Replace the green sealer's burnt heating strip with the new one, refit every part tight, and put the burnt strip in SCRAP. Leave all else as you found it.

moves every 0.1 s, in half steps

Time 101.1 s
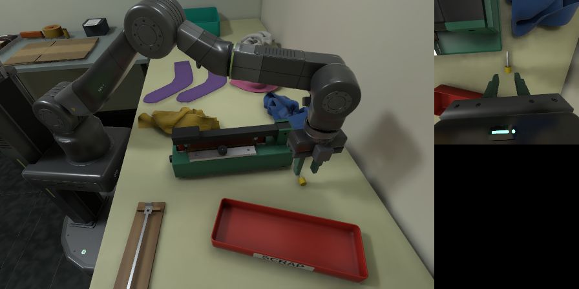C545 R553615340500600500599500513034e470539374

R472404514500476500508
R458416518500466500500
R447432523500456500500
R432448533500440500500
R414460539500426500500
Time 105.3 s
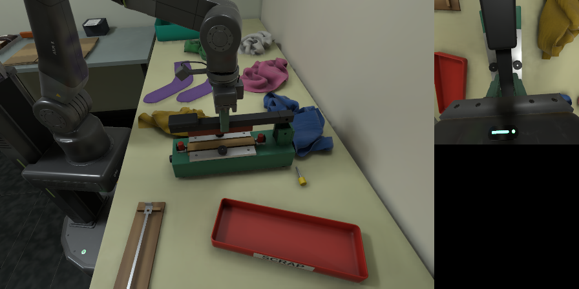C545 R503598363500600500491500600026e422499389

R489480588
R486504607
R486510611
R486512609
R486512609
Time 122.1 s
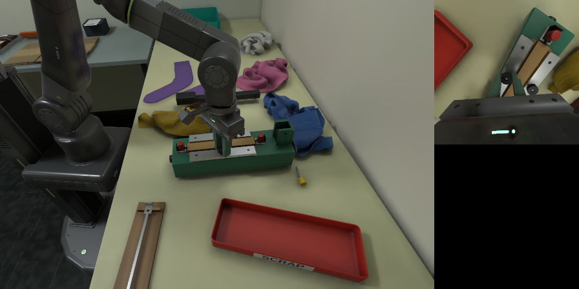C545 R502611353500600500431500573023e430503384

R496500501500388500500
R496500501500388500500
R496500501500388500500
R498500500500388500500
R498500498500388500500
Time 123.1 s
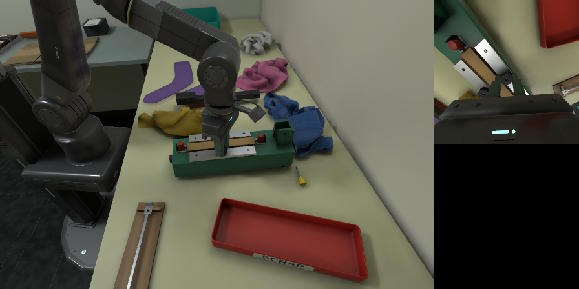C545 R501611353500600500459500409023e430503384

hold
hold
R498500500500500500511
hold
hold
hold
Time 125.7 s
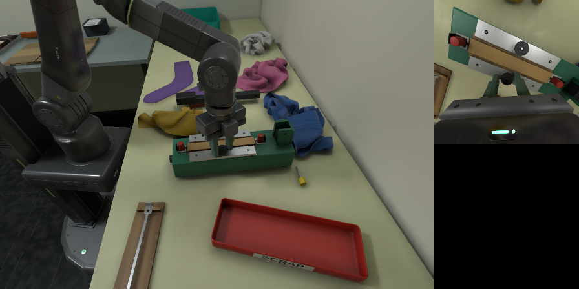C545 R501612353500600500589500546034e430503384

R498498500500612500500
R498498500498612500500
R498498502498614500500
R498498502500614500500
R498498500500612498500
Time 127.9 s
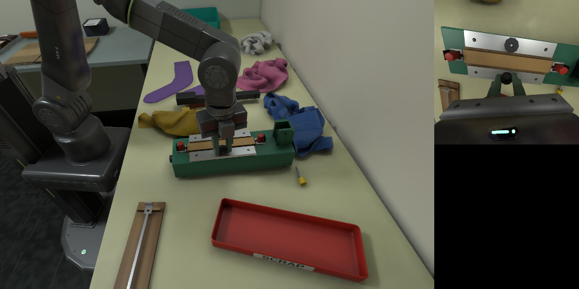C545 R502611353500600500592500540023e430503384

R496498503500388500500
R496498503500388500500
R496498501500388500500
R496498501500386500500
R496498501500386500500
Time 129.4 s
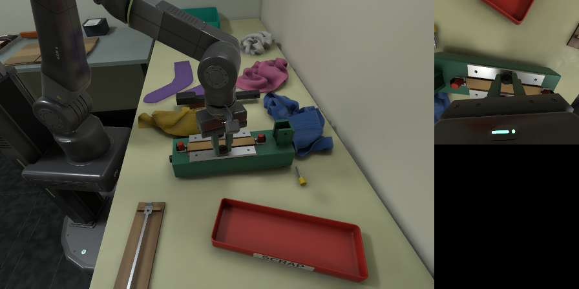C545 R501611353500600500410500457023e430503384

R498498498500386500500
R498498500500394500500
R498498500500434500500
hold
hold
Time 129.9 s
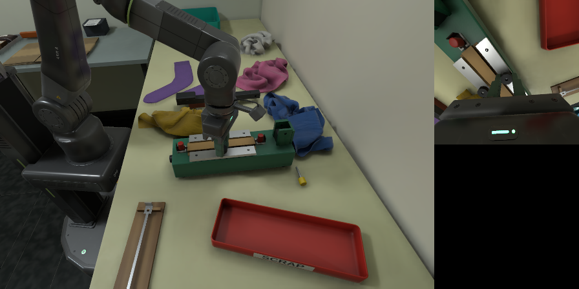C545 R501611353500600500460500408023e430503384

hold
R498498500500500500511
hold
hold
hold
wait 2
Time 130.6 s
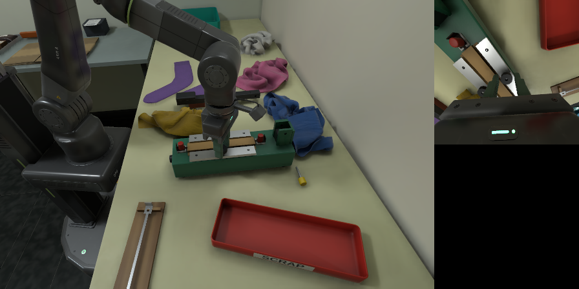C545 R501611353500600500460500408034e430503384

R498500500500526500500
R498500500500570500500
R498498500500600500500
R498498500500610500500
R498498500498612500500
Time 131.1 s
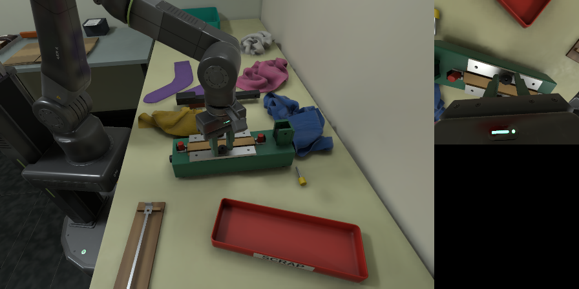C545 R501611353500600500408500461034e430503384

R498498500498614500500
R498498502500614500500
R498498500500612500500
R498498500500612500500
R498500500500612500500
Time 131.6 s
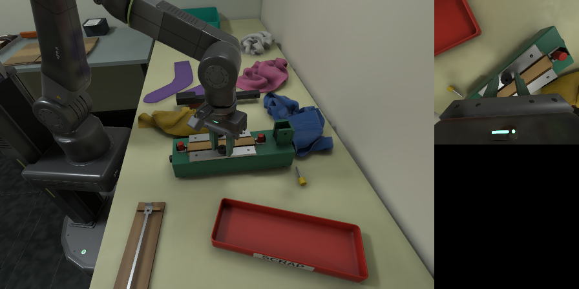C545 R501611353500600500421500562034e430503384

R498500500500612500500
R498498500500612500500
R498498502500612500500
R498498502500612500500
R498498500500612500500
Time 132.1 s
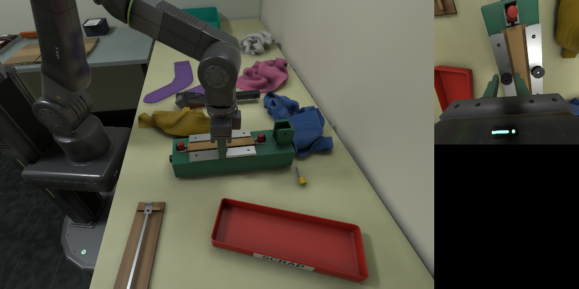C545 R501611353500600500515500599034e430503384

R498498500500612500500
R498498500500614500500
R498498500500614500500
R498498500500612500500
R498500500500612500500
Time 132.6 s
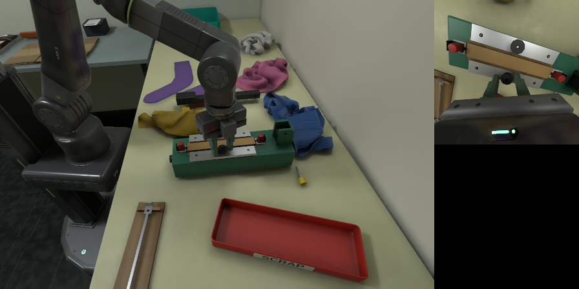C545 R501611353500600500593500535034e430503384

R498500502498612500500
R498498502500612500500
R498498500500612500500
R498498498500612500500
R498498500500612500500
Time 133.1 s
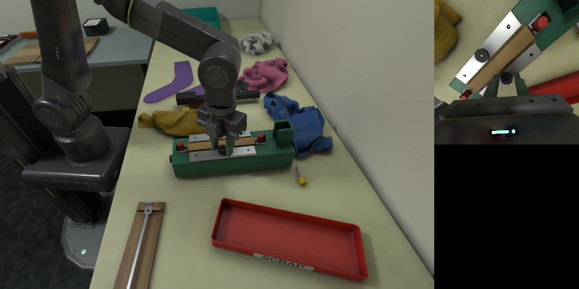C545 R501611353500600500577500436034e430503384

R498498502500612500500
R498498500498588500466
R498500500498542500500
R498500500500510498500
hold
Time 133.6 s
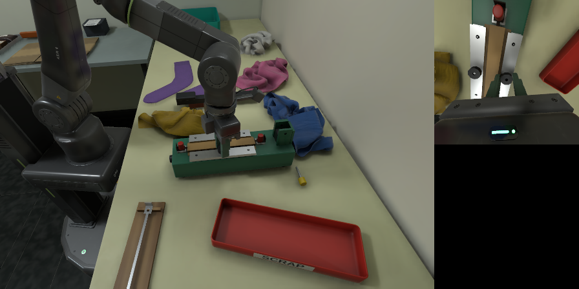C545 R501611353500600500536500407024e430503384

R498498500500500500500
hold
R498498500500474500500
R498498500500430500500
R498496500500398500500
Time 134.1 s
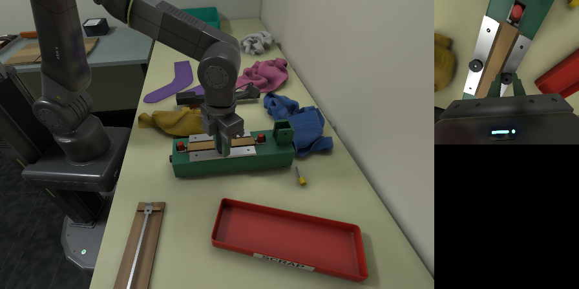C545 R501611353500600500566500425023e430503384

R498498500500388500500
R498498500500388500500
R498498502500388500500
R498496502500388500500
R498496502500388500500
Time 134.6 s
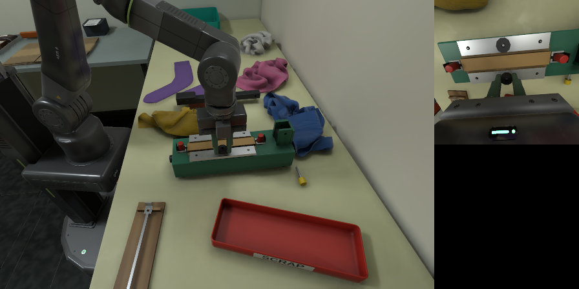C545 R502611353500600500598500520023e430503384

R496496501500388500500
R496498501500386500500
R496498501500386500500
R496498501500388500500
R496496501500388500500
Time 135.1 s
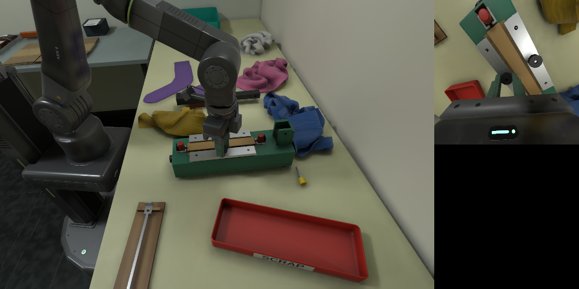C545 R502611353500600500531500595023e430503384

R496496501500388500500
R496496501500388500500
R496498501500388500500
R496498501500388500500
R496498501500386500500
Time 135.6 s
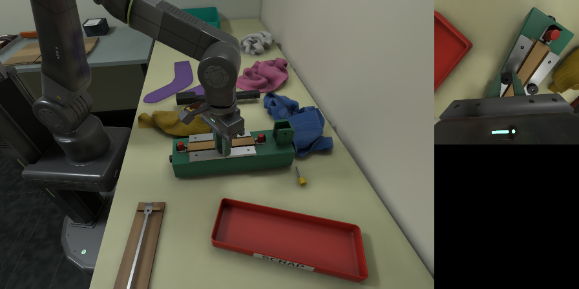C545 R502611353500600500432500574023e430503384

R496496501500386500500
R496496501500388500500
R496496501500388500500
R498498500500388500500
R498498500500388500500
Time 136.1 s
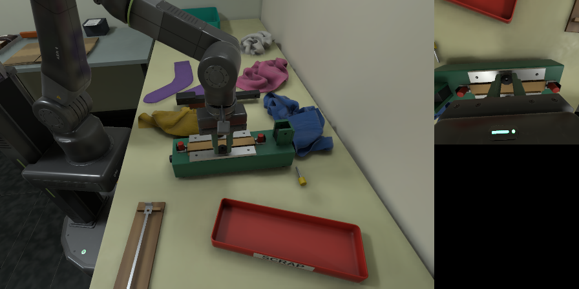C545 R502611353500600500403500477023e430503384

R498498498500386500500
R498496500500386500500
R498496500500388500500
R498496500500414500500
R498498500500458500500
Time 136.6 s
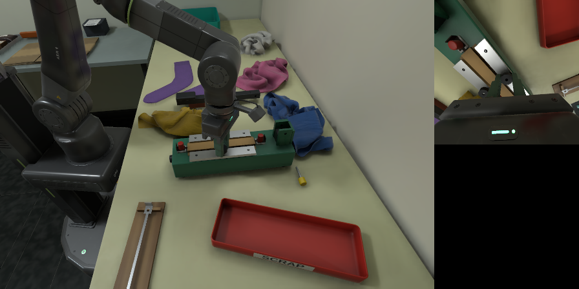C545 R501611353500600500459500409023e430503384

R498498500500488500500
hold
hold
R498498500500500500511
hold
hold
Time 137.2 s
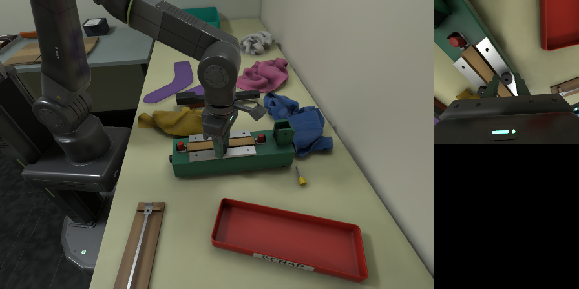C545 R501611353500600500461500408034e430503384

hold
R498498500500526500500
R498498500500570500500
R498498500500602500500
R498498500500612500500
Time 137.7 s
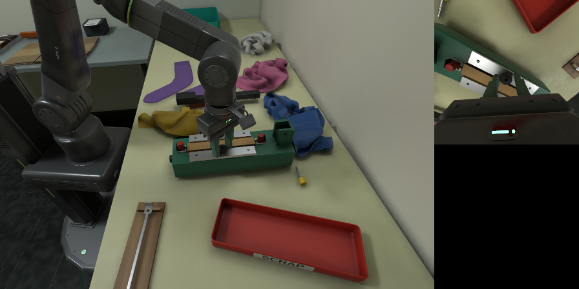C545 R501611353500600500418500443034e430503384

R498498500500612500500
R498498502498612500500
R498498502498612500500
R498500500500612500500
R498500500500612500500
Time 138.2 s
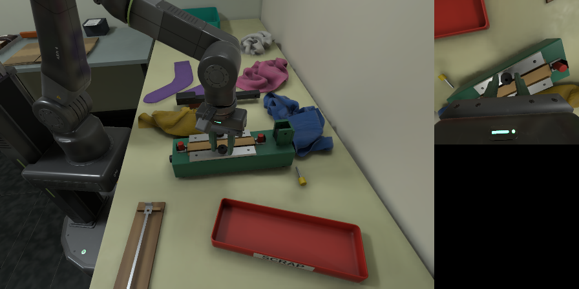C545 R501611353500600500410500543034e430503384

R498498500500612500500
R498498500500612500500
R498498500500614500500
R498498500500614500500
R498498502500612500500
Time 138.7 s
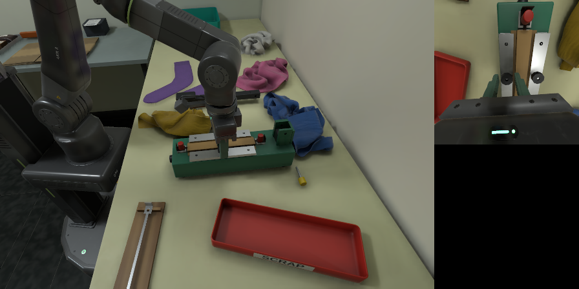C545 R501611353500600500494500600034e430503384

R498498500500612500500
R498500500500612500500
R498500500500612500500
R498498502500612500500
R498498500498612500500
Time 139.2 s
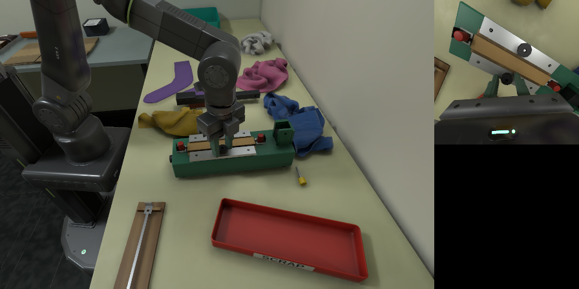C545 R501611353500600500584500555034e430503384

R498498500498612500500
R498498500500612500500
R498498500500612498500
R498498500500614498500
R498498502500612500500
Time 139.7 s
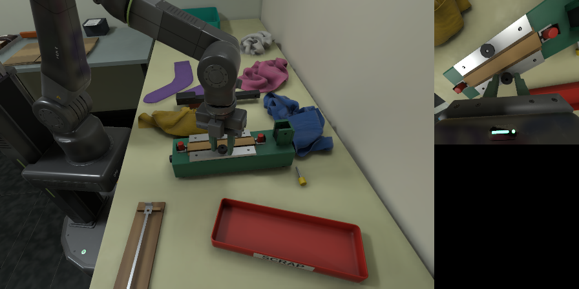C545 R501611353500600500589500454034e430503384

R498498500500612500500
R498500500500612500500
R498498500500588500466
R498498500500542500500
hold
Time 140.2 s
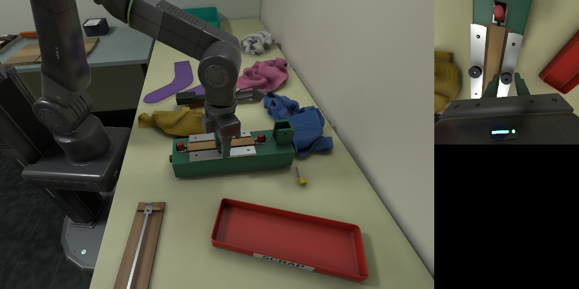C545 R501611353500600500537500407034e430503384

hold
hold
hold
R498498500500476500500
R498498500500432500500
R498498500500402500500
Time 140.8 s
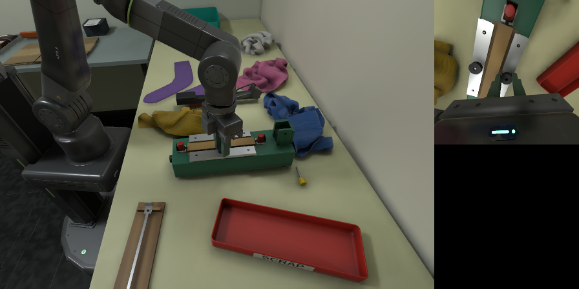C545 R501611353500600500558500418023e430503384

R498498502500392500500
R498498502500390500500
R498498502502390500500
R498498502502392500500
R498496502500392500500
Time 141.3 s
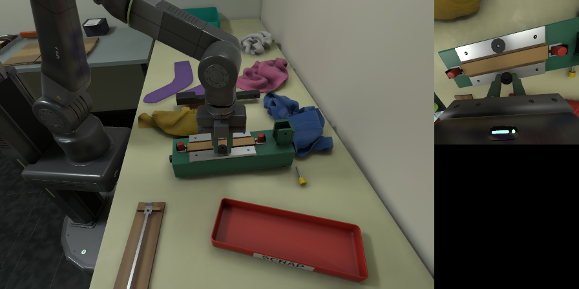C545 R502611353500600500600500506023e430503384

R496496503500390500500
R496496503502390500500
R496496503500390500500
R496496501500392500500
R496496501500392502500
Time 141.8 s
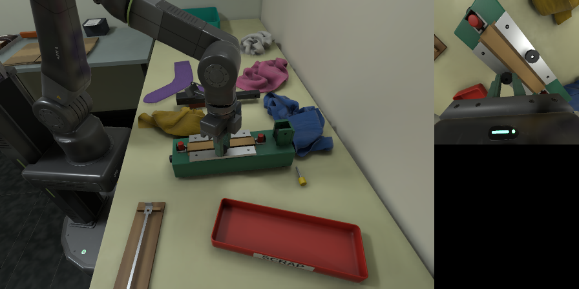C545 R502611353500600500546500589023e429502384

R496496501500390502500
R496496501500390500500
R496496501500390500500
R496494501500390502500
R496494501500392502500
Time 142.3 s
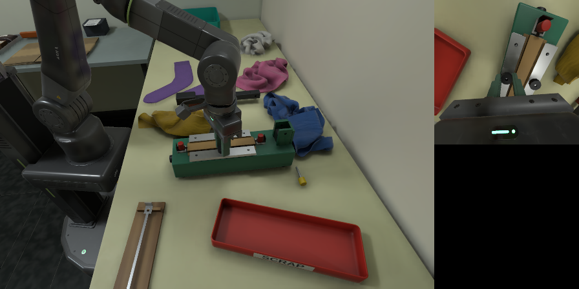C545 R502611353500600500447500585023e429502384

R496494501500392500500
R496494501500390500500
R496494499500390502500
R496494499500390500500
R498496500500416500500
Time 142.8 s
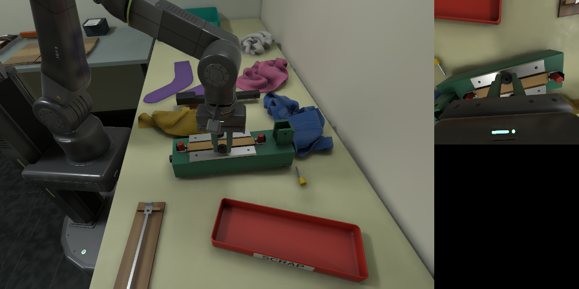C545 R501610353500600500400500499023e429502384

R498498500498460500500
hold
hold
R498482500
R502466498500504500500
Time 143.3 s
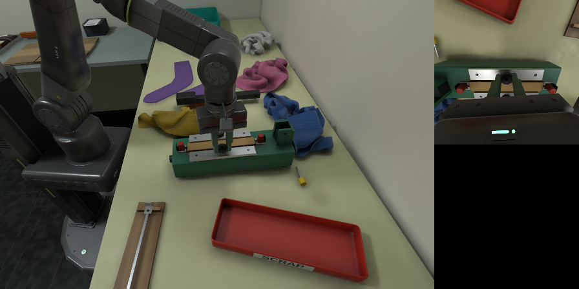C545 R501609353500600500402500481023e429502384

R511464492500524500500
R526472486500546500500
R540488479500570500500
R549500473500588500500
R555508471500596500500
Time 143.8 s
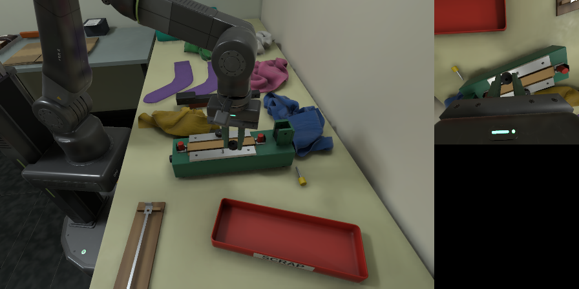C545 R510604349499600500405500531023e434505382

R555508471500598498500
R553510471500598498500
R551516471500592500500
R543530476500576500500
R532546484500558500500
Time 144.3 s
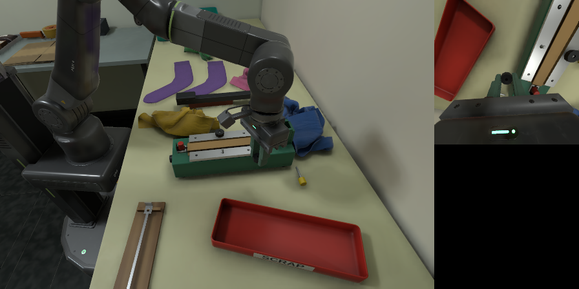C545 R524609341499600500461499592023e447514377

R521564489500540498500
R511580492500526498500
R504576497
R500560500
R498540500498500500500
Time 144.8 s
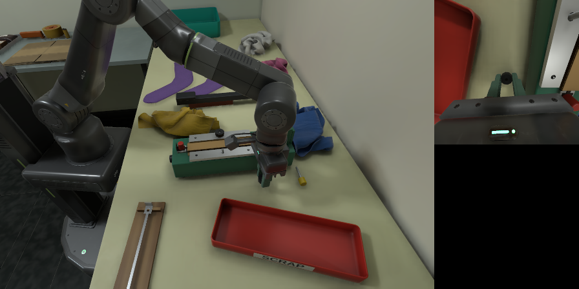C545 R528627339500600501481499598023e456522374

R498524500
R498510502
hold
hold
hold
R498500500500500500515
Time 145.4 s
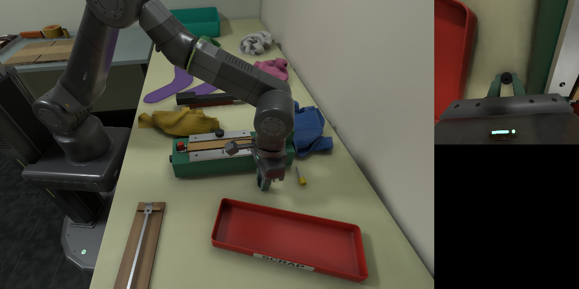C545 R528631339500600500481500598023e457524374

hold
hold
hold
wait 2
R500482502
R498466502
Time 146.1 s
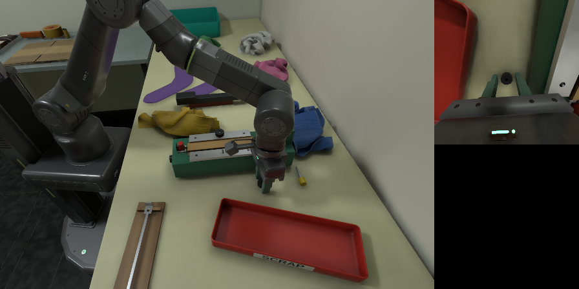C545 R528630339500600500482500598038e457523374

R496442503500502500500
R495426505500506500500
R488416514500516500500
R479420523500526500500
R468432536500540500500
